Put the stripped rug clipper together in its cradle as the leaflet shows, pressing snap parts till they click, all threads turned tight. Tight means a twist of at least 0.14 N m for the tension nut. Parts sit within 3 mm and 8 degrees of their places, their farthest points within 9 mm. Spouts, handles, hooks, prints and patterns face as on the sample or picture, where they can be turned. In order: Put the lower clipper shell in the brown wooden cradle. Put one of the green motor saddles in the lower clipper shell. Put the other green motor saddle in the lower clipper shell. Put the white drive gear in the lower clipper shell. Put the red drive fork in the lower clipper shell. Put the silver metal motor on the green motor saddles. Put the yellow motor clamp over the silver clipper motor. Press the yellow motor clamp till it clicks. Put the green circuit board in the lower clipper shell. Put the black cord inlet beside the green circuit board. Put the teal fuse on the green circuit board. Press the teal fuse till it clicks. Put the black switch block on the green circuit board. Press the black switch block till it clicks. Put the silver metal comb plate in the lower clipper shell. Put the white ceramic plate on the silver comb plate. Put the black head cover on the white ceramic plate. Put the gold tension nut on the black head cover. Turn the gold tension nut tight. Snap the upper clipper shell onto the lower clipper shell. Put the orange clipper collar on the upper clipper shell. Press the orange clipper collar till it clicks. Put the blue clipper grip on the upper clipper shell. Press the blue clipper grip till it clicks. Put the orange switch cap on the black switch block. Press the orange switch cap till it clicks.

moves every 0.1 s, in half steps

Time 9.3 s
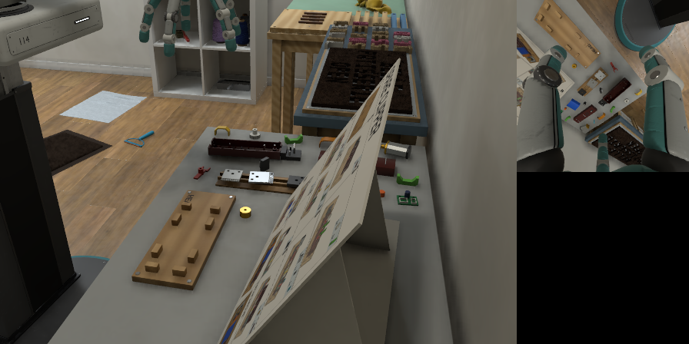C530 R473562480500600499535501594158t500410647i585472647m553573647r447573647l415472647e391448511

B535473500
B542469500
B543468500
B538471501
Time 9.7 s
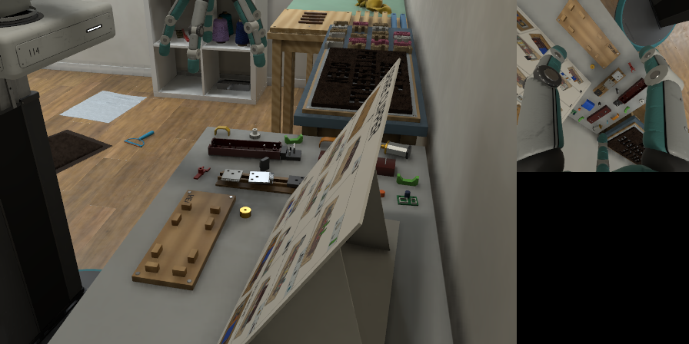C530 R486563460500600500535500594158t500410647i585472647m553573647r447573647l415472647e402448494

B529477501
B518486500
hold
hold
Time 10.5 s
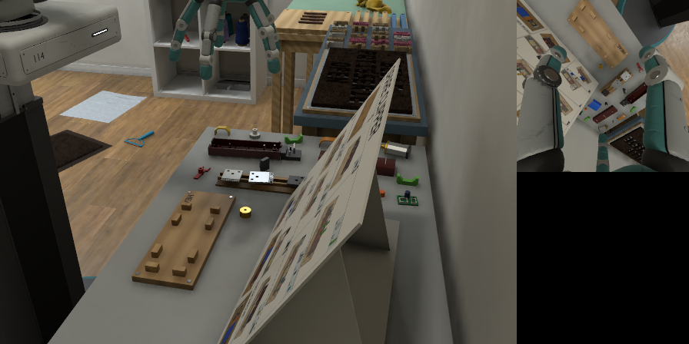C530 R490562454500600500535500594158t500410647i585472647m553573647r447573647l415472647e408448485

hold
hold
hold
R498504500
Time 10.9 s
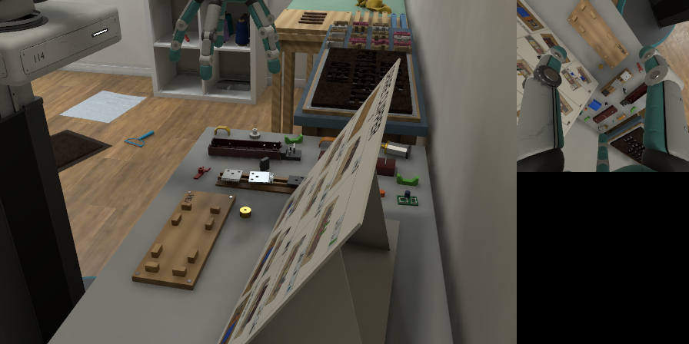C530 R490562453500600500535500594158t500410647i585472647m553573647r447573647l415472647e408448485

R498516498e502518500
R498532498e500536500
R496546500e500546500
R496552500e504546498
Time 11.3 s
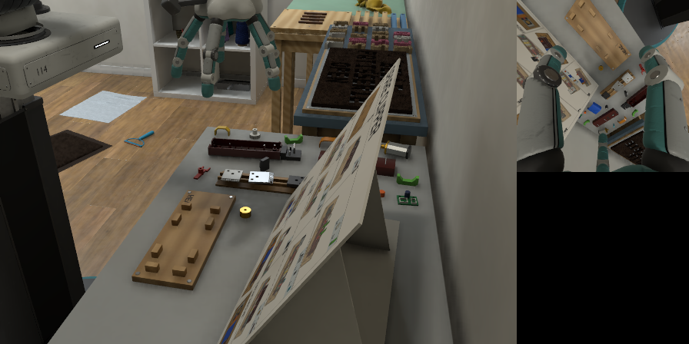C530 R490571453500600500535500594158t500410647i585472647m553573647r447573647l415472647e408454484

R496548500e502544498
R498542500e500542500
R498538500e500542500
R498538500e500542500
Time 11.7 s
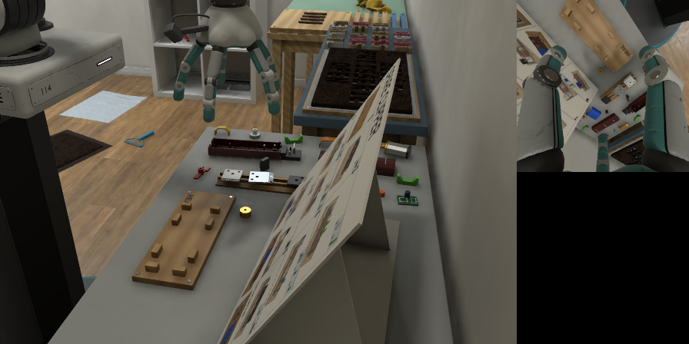C530 R490581454500600500535500594158t500410647i585472647m553573647r447573647l415472647e409464484

R496538498e500542500
R496536498e498540500
R496526500e494538502
R498512500e494524502
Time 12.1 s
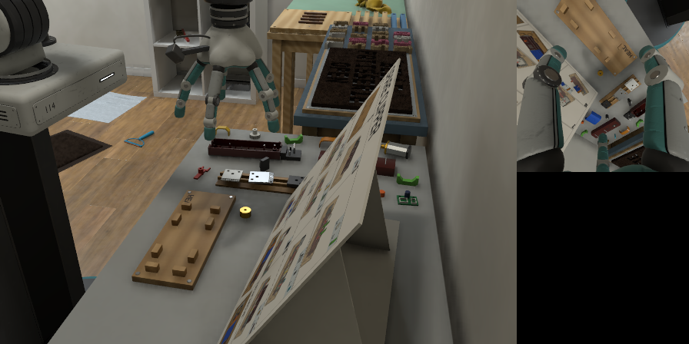C530 R490588453500600500535500594158t500410647i585472647m553573647r447573647l415472647e408473484

hold
hold
hold
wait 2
Ri504499498l496499498
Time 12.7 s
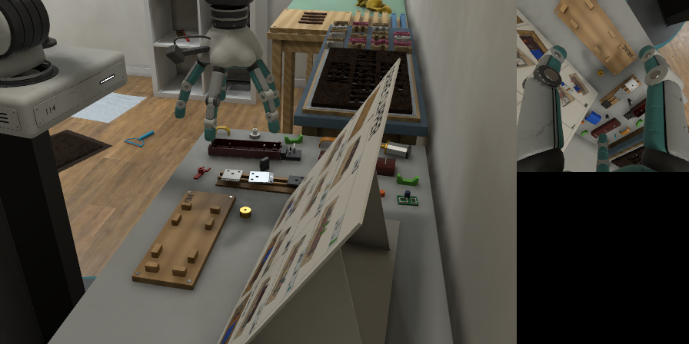C530 R490588453500600500535500594158t500410647i585472647m553573647r447573647l415472647e408474485

Ri512496494l488496494
Ri513496493l487496493
Ri517494490l483495490
Ri513496491l487496491
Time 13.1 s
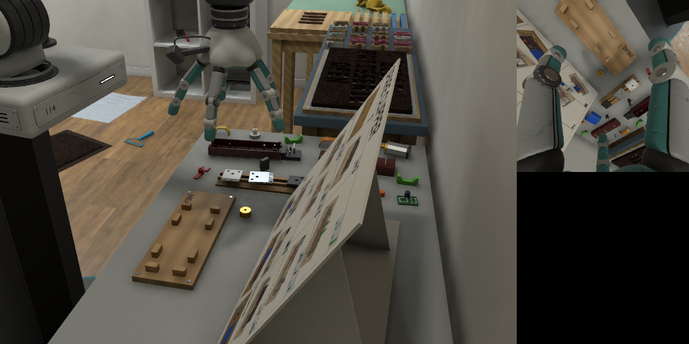C530 R490588453500600500535500594158t500410647i599468640m553573647r447573647l401468640e408474485

Ri512496491l488496491
Ri509497493l491497492
Rl494498495
R498500502t500501500m499499500r501499500
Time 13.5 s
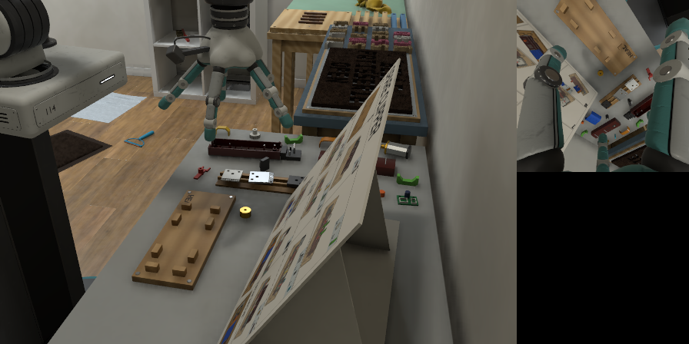C530 R490588453500600500535500594158t500410647i612463630m553573647r447573647l388464630e408474485

R499508520500498500500t500505500m497496500r503496500
R499522542500496500500t500508500m495494500r505494500
R501538570500494500500t500510500m494492500r506492500
R503550592500492500500t500510500m494492500r506492500
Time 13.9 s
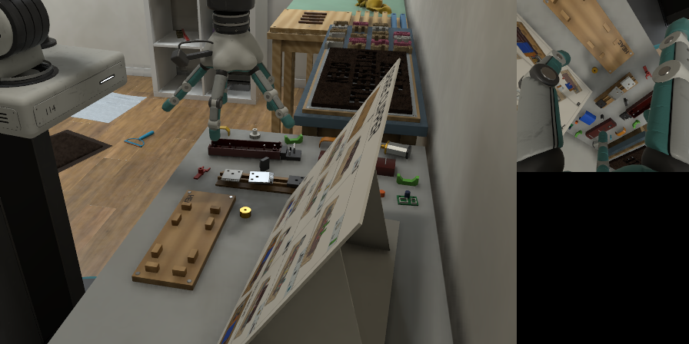C530 R491592462500600500532500595147t500418647i612464630m548566647r452566647l387463629e409474486

R504556603500490500500t500508500m494491500r506491500
R504558605502490498500t500506500m494491500r506491500
R504558607502490498500t500505500m494491500r506491500
R506558607502490498500t500506500m494491500r506491500
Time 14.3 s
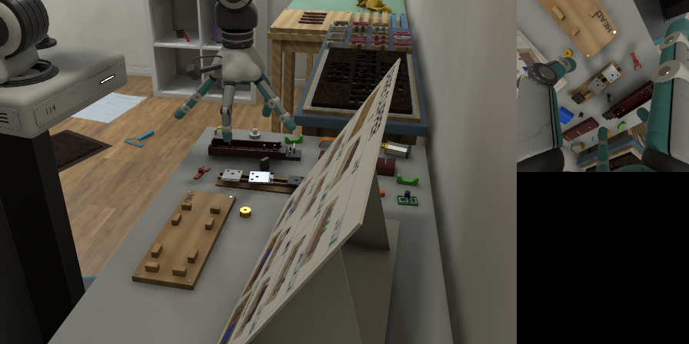C530 R492605485500600500525501597123t500428647i612464630m540555647r460555647l387463629e416476491

R504558607502490500500t500507500m494491500r506491500
R504558607500492500500t500508500m493491500r507491500
R504556603500492498500t500508500m493491500r507491500
R505554597502490498500t500508500m493491500r507491500
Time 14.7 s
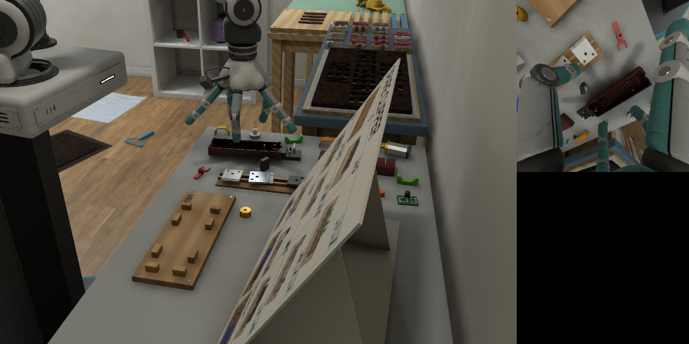C530 R494618508500600499519501598100t500437647i612464630m533545647r467545647l387463629e425480500

R503544570t500508500m493491500r507491500
R501534540502496500500t500508500m496495500r504495500
R499518516t500509500m497495500r503495500
Rt500510500m497496500r503496500
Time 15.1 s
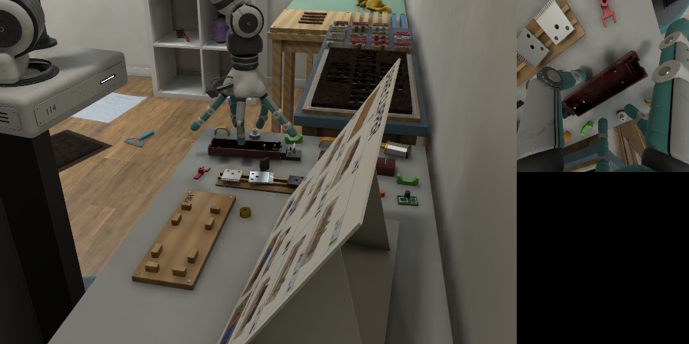C530 R495626519499600499515501599080t500447647i612464630m527537647r473537647l387463629e431485505

Rt500511500
Rt500508498i500500499m495493498r505493498l501500501
Rt500501500i501500499m500499500r500499500l500499500
Rt500501500m500500499r500500499l500499500
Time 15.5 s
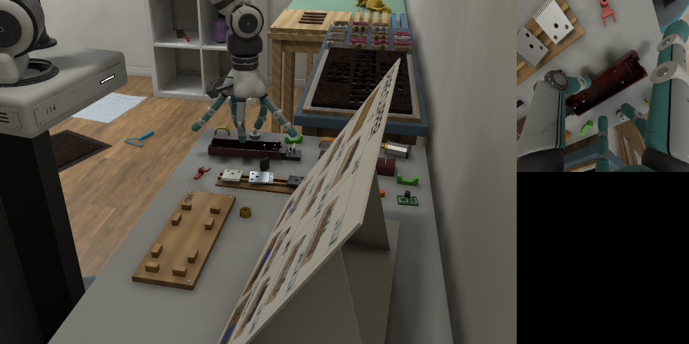C530 R495626519500600500515500599065t500457646i610464632m523532646r477532646l387463629e431485505

Ri504499496m502502500r498502500l500500499
R496496498t500502500l500501500
hold
hold
hold
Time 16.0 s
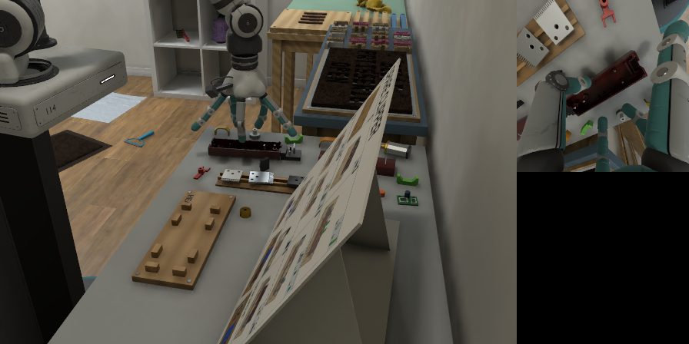C530 R494626519500600500515500599067t500458647i610464631m525533646r475533646l387464629e431484505

R496520498
R494540496
R496542496
R498530498500500498500
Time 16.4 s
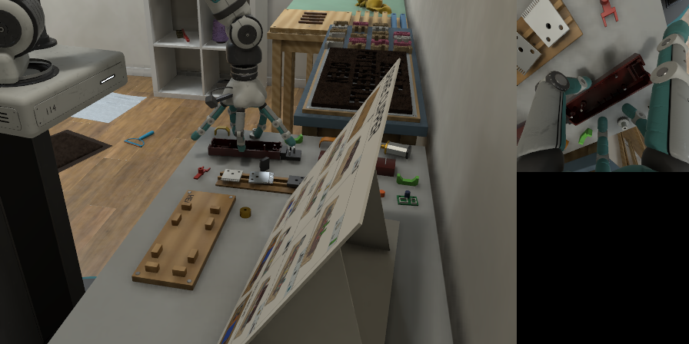C530 R494633518499600500515500599067t500458647i610464631m525533646r475533646l387464629e435488506

R498516500
hold
hold
hold
Rt500503500i502499498m498498500r502498500
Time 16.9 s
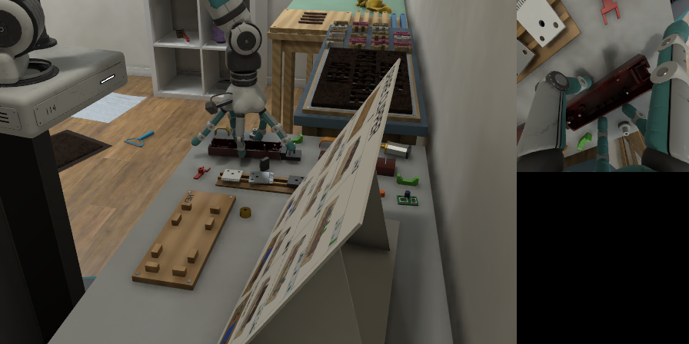C530 R494635519500600500515500599067t500458647i610464631m525533646r475533646l387464629e437489506

Rt500505500m496495500r504495500
Rt500505500m494493500r506493500
Rt500505500m497497500r503497500
Rt500502500m497497500r503497500
Rt500503499m500499500r501498500l501500501
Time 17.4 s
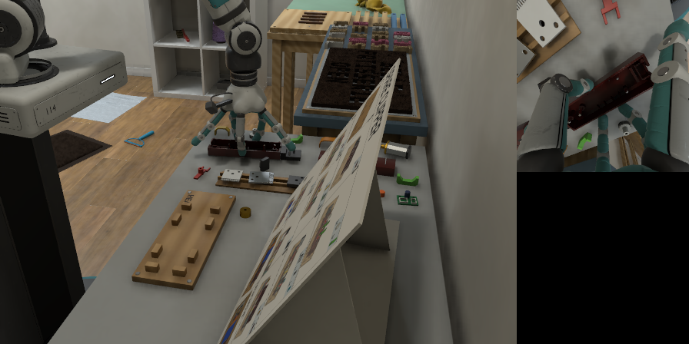C530 R494635519500600500515500599056t500463647i611464631m520529647r480529647l387464629e437489506

Rt500507497i499500500m497495498r503495498l504501504
Rt500512496i496501503m495492497r505492497l506502505
R498488498500508500500t500511496i494502505l506502505
R498470498500524500500t500511496i495502504m495492497r505491497l506502505
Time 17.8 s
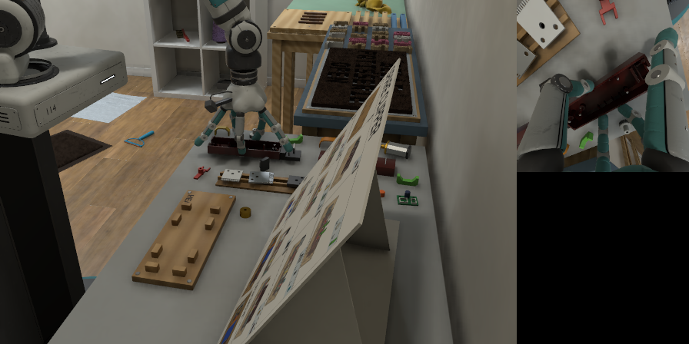C530 R494633518500600500520500598053t500465646i603466638m519528646r480528646l393466634e436488506

R498456498500544500500t500511496i497501502l506502505
R496448500500562500500i498501501l506502505
R494448494500574500500m496492497l506502504
R493456483500578500500l505501503
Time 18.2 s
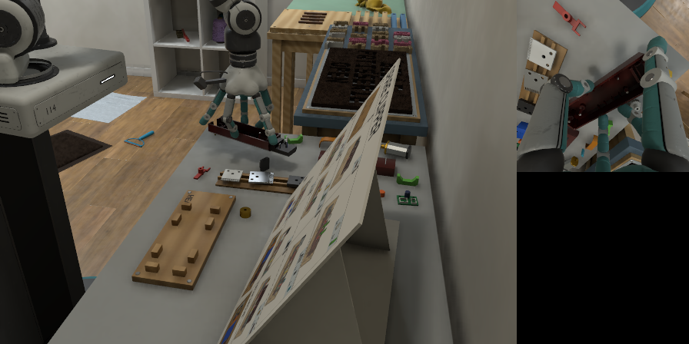C530 R494623518500600500563500578053t500465646i596469642m519528646r480528646l400468640e430483504

R490466469500580500500
R485476457500580500500i504499497l505501503
R482484445500580500500
R479492436500578500500
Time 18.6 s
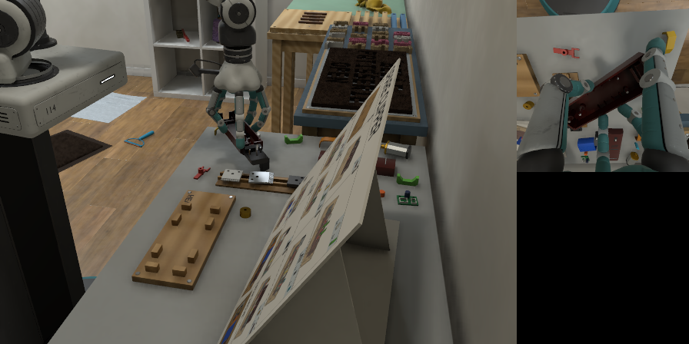C530 R491619508500600500596500529053t500465646i595469643m519528646r480528646l405469643e424480500

R477496430500578500500
R475496428500580500500r504491496l502501501
R477498428498580500500
R477498428498578500500
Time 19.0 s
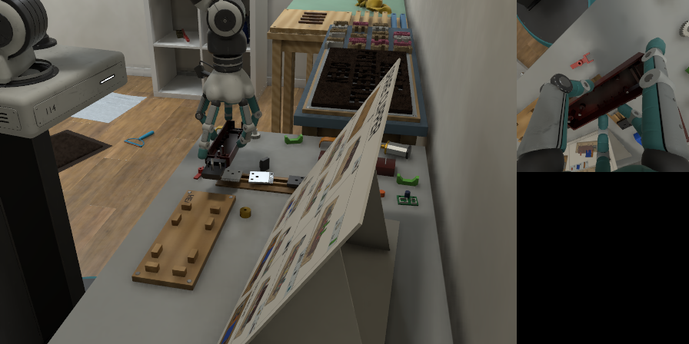C530 R486619492500600500595500470053t500464646i595469643m519528646r480528646l407470644e421478494

R477498428498578500500
R475498428500578500500m497492497r503491497l502501501
R475498428500578500500
R475498428498578500500
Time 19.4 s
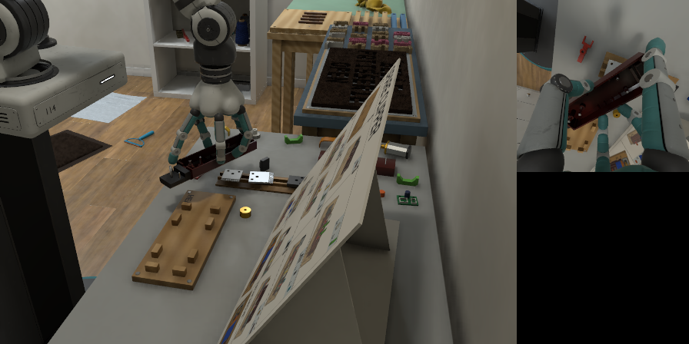C530 R481619477500600500563500422053t500464646i595469643m519527646r480528646l407470644e418477488

R477498428498580500500
R477498428498580500500
R475498428500578500500
R475498428500578500500
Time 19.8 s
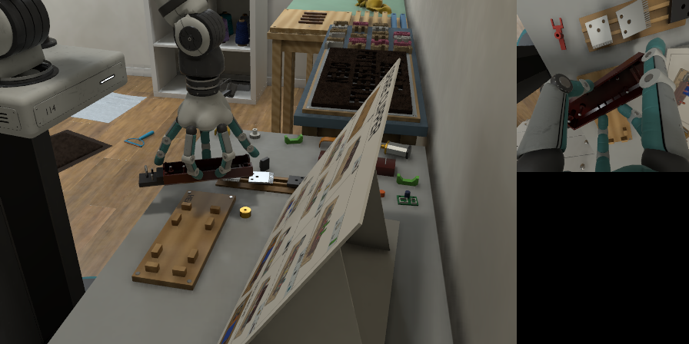C530 R477619461500600500508500400053t500464646i595469643m519527646r480528646l407470644e417477483

R477498428500578500500
R477498428498578502500
R475498428498578502500
R475498430498580500500
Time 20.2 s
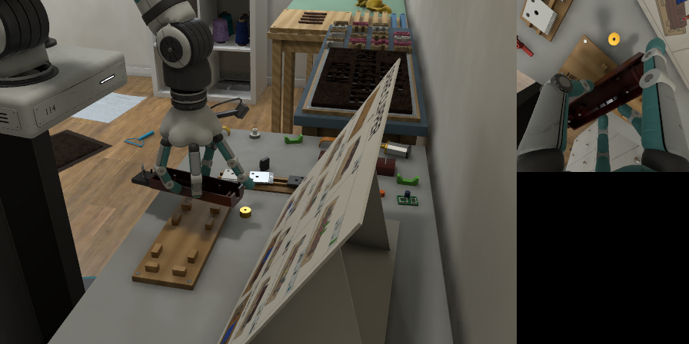C530 R472619446500600500451500413053t500464646i595469643m519527646r480528646l407470644e416477477

R477498434500580500500
R480500440500578500500
R484506451498578500500
R487510461498578500500
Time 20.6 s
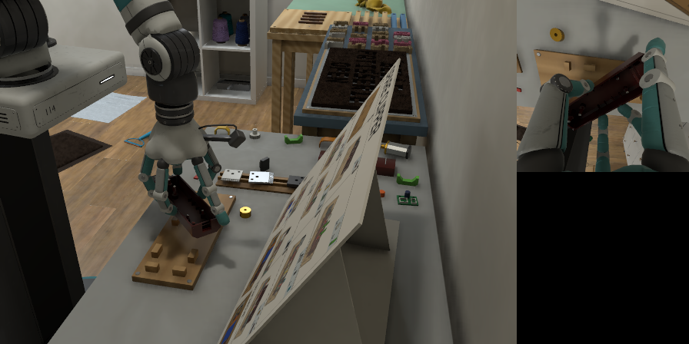C530 R469620434500600500410500456053t500464646i595469643m519527646r480528646l407470644e415479472

R492512475500578500500
R495518488500580500500m498491498r502490497
R496520496500572502500
R496520500500560500500
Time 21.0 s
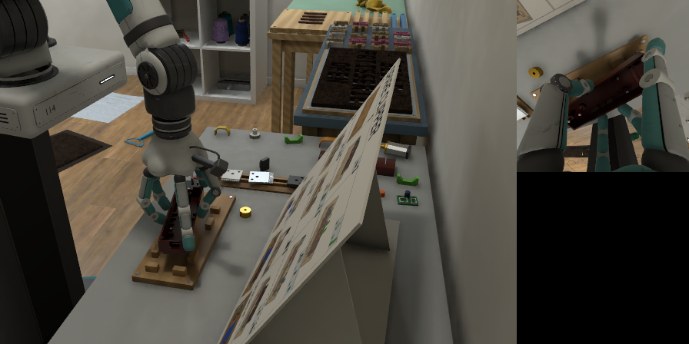C530 R468624431499600501400499509053t500464646i595469643m520527646r480528646l407470644e418481468

R498514502498540500500
hold
hold
R498498500
hold
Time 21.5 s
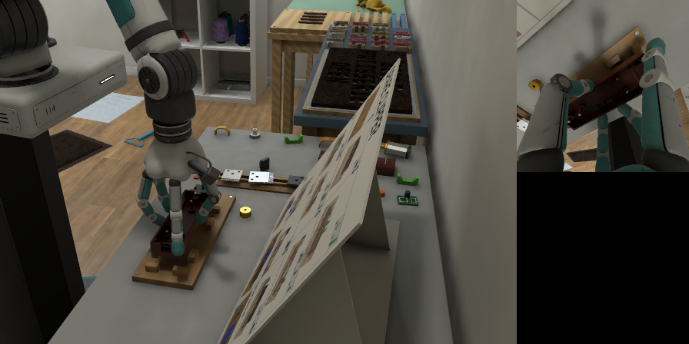C530 R468626431500600500402500522053t500464646i595469643m520527646r480528646l407470644e419481468

R498502500500502500500
R498506502498504500500
R496510502
R496510502498500500500
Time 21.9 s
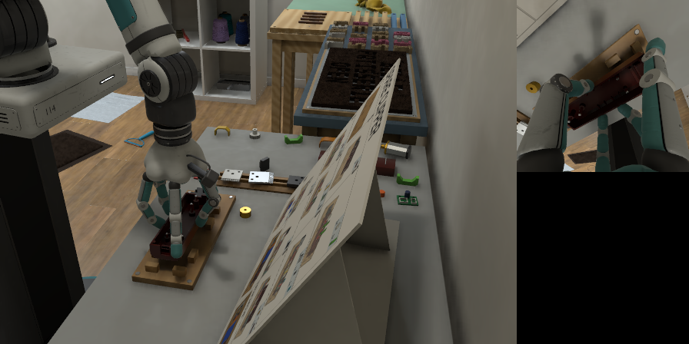C530 R468627431499600499403500523053t500464646i595469643m520527646r480528646l407470644e420482467

R498508502
R500506504
R500506502
R498508500502500498500
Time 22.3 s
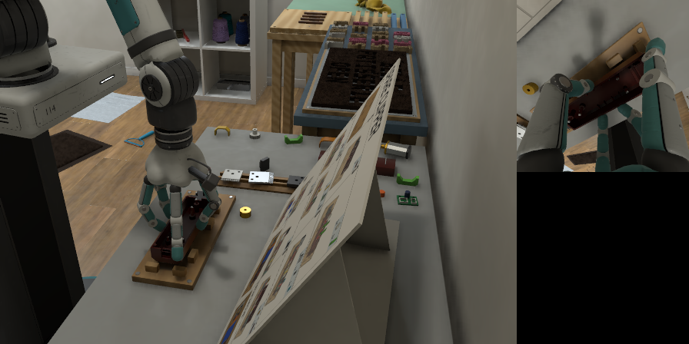C530 R468629432499600498403500523053t500464646i595469643m520527646r480528646l407470644e421483467

R498508500504500498500
R498508498
R498508498502500500500
R498504500
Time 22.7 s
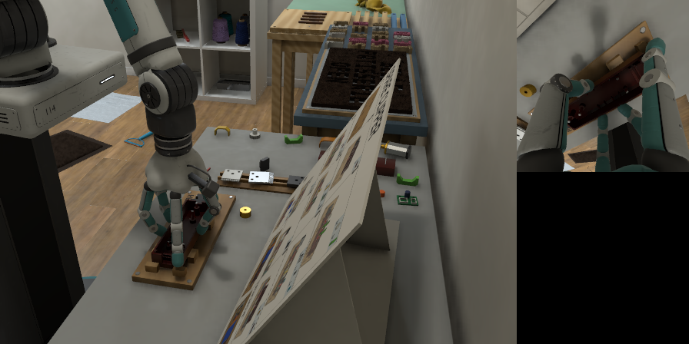C530 R468632432500600500403500523053t500464646i595469643m520527646r480527646l407470644e422484465

hold
hold
R498500500
Rt500509498i504499498m498494498r502492498
Rt500503499i501500499m499498499r500497499l501500500
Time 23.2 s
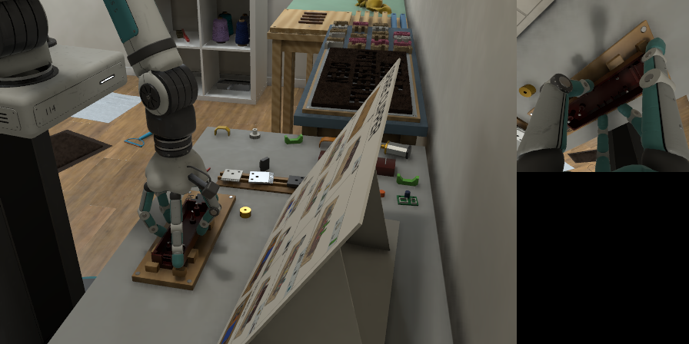C530 R468632432500600500403500523053t500464647i595469643m520527646r480527646l407470644e422484465

Rt500500499i499500500m500501500r500501500l501500500
Rt500500499r499501500l500500501
Rt500499500i500500501m501501500l500500501
Ri502500499r499501500
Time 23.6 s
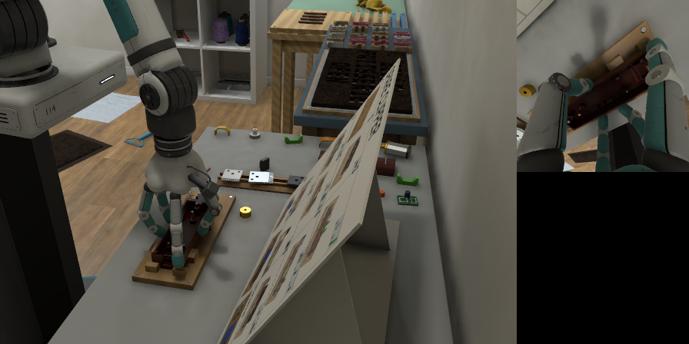C530 R468632432500600500403500523056t500462646i595469643m520529646r479529646l406469644e422484465

Rt500497500i504499498m503503500r497503500l499500498
Rt500496500m503504500r497504500l496499497
Rt500497500l495499496
Rt500499500l495499496
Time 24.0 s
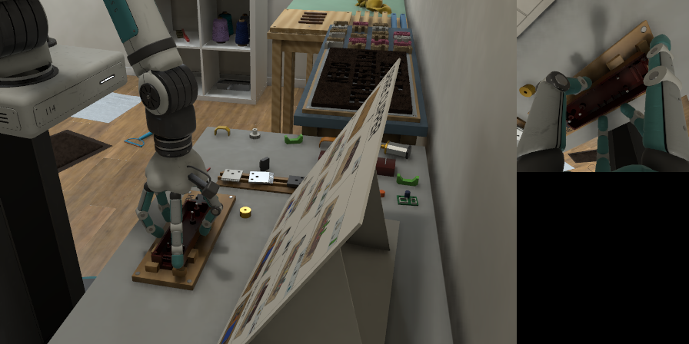C530 R468632432500600501403500523065t500458647i599468641m523532647r477532647l407470645e422484465

Rt500501500l495498495
Rl495498495
R498494500i504498497m501500500l494498495
R498480500i506498495l488496492
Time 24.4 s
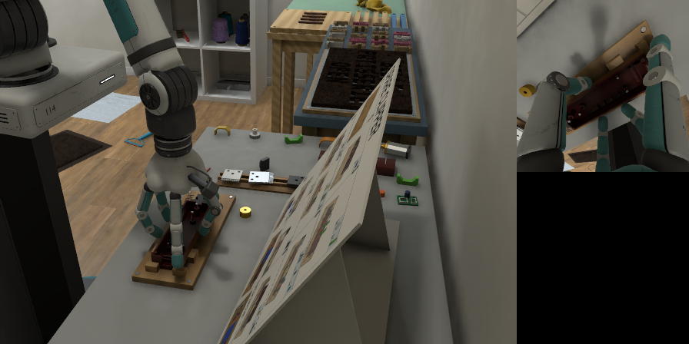C530 R468631432500600500403500523065t500459647i599468641m524533647r476533647l403468641e422484465

R498464500m501501500l488496492
R498458500i509497493l490497493
R498464500i510497492l493498494
R498478500i508497494
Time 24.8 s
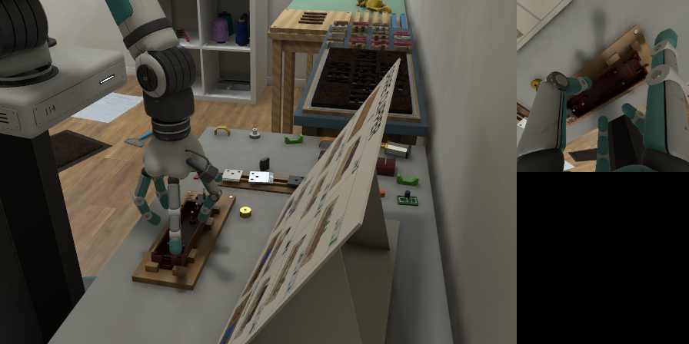C530 R468624432500600500403500523066t500459647i606466636m525533647r476533647l390464632e418481468

Rt500499500
Ri504498496
hold
Ri503499497l499500499
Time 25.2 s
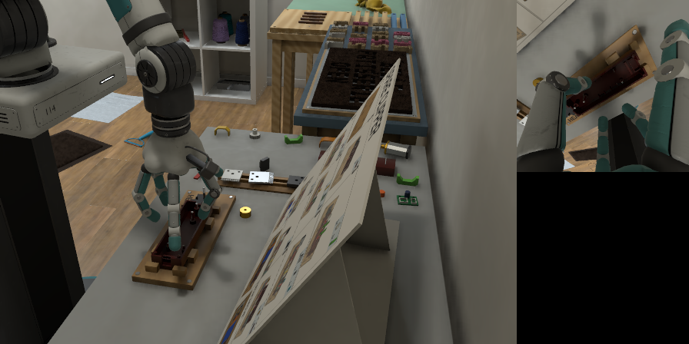C530 R468623432500600500403500523067t500459647i611464631m525533647r476533647l388464630e417480469

hold
hold
R498500502
hold
hold
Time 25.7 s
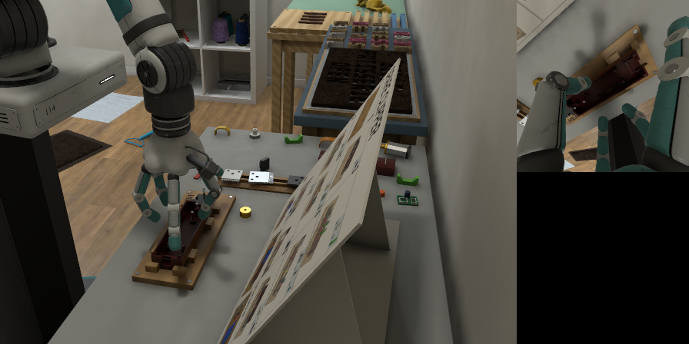C530 R468623432500600500403500523067t500459647i613463629m525533647r476533647l387464629e417480469

hold
Rt500505500i496501503m495493502r505493502l503501502
Ri484506512r505492502l516505512
Ri482506513m494492502r511484493l518506513
Ri482506511m492490499r512484492l519506512
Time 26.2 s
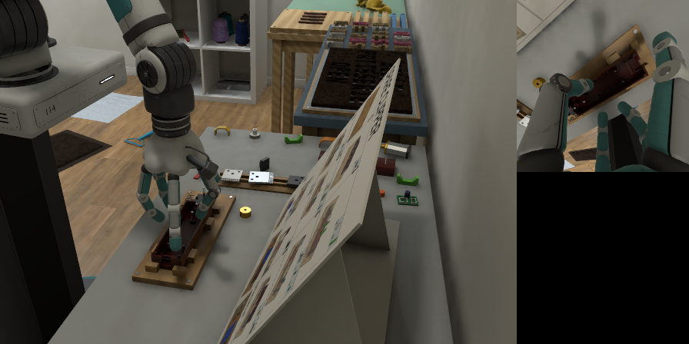C530 R468623432500600500403500523048t500463647i598468640m519526649r484521645l401468640e417480469

Ri487504507m492489498r512484491l520506510
Ri490503504r511486490l521506509
Ri492503503r510486489l521507507
Ri493502502r509487487l521507505
